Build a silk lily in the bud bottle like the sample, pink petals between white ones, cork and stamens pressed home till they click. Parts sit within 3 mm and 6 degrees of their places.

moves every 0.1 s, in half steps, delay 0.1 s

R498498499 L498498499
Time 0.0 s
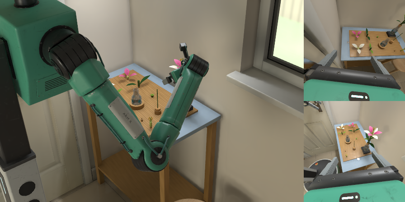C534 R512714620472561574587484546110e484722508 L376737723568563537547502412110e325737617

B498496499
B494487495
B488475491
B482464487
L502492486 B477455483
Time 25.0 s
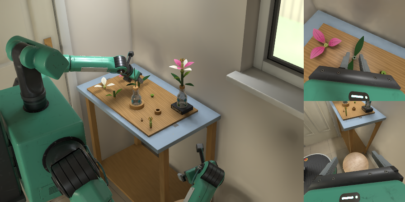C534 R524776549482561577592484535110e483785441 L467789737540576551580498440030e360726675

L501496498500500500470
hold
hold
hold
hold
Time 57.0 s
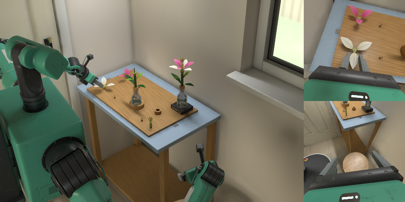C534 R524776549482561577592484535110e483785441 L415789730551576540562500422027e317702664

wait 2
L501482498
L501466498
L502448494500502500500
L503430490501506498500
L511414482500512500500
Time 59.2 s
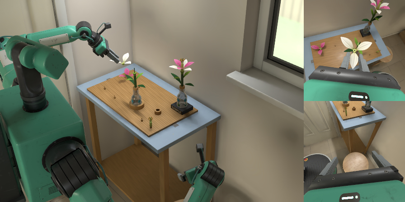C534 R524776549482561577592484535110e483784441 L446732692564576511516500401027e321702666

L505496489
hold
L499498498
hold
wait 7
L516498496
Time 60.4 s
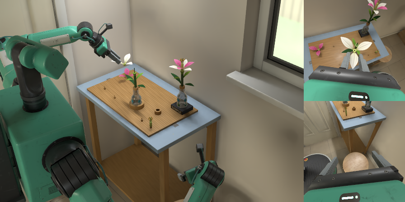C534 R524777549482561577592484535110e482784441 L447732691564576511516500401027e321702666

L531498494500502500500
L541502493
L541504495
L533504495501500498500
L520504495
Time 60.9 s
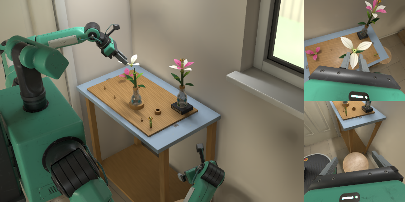C534 R525777549482561577592484535110e483784441 L457734690565576510515500401027e330707671

L509506496
L503506497
L501508498
L499508498
L499508498
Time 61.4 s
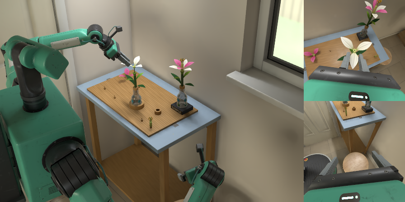C534 R524777549482561577592484535110e482784441 L458736690565576510515500401027e331708671

L499508498
hold
L499500498
hold
hold
L499510498
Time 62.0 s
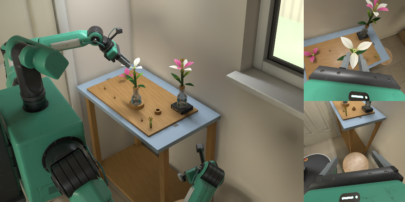C534 R524776549482561577592484535110e482784441 L458738690565576510515500401027e331708671

L499524498
L499524498
L499514498
L499504496
L499500496500500500510
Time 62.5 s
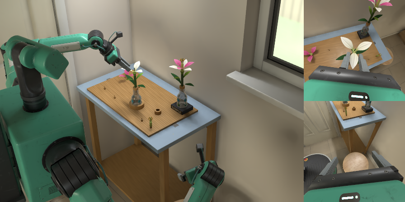C534 R524776549482561577592484535110e482784441 L458743690565575510515500401027e330708671

hold
hold
hold
hold
hold
L488484497
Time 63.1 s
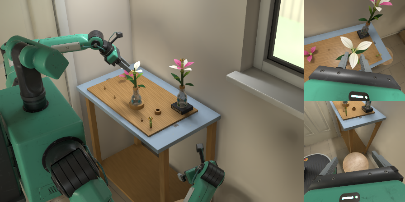C534 R524776549482561577592484535110e482784441 L458743690565576510515500401037e331708671

L476470497500500500505
L463460500500498500500
L457462511500496500500
L460484536500492500500
L465510563500488500500
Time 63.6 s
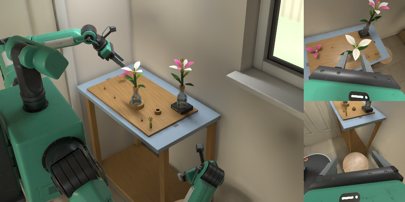C534 R524776548482561577592484535110e482784441 L448736695564576513519500402042e323704667

L472534582498482499500
L478546590500480500500
L484554591500478500500
L486556592500476500500
L489558590500474500500
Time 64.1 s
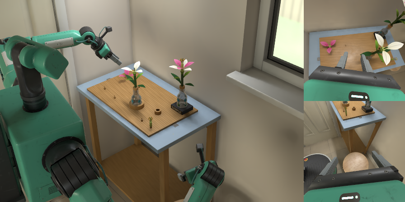C534 R524776549482561577592484535110e482784441 L443750721561576524539499408042e324705668

L491560589502474501500
L493562588502476501500
L495562584500478500500
L497562576501480498500
L500558566502482499500
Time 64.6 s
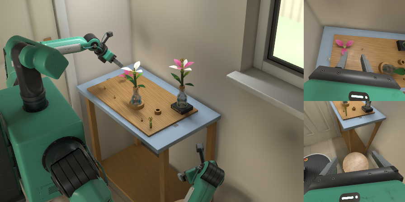C534 R524777549482561577592484535110e482784441 L442768744555576536557498418042e334713672

L502550552502486501500
L504542537502490501500e535520508
L504530522502494501500
L505520510
L502510501500498500500
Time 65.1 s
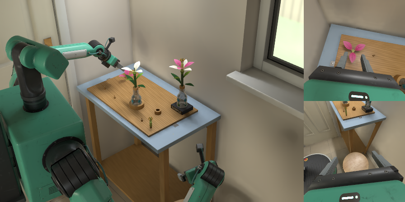C534 R524776549482561577592484535110e483785441 L443778752552576540562499421042e342718673

hold
L501496498
hold
hold
hold
L502510501
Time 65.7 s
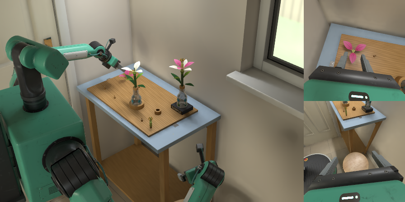C534 R524776549482561577592484535110e483785441 L443778752552576540562499422042e342719674

L505526504502500501500
L507536504
L509538505502500501500
L507530504
L505518504
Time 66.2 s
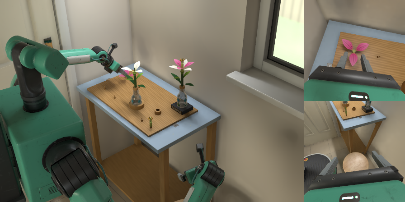C534 R524777549482561577592484535110e483785441 L445787754552576540562500422042e347723674

L502506501
L501500498
hold
L499496498500500500482
hold
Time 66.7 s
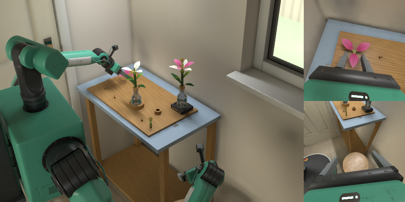C534 R524776549482561577592484535110e483785441 L445789754552576540562499422027e348724674

hold
hold
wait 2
L499482498
L499466496
L500448494500498500500
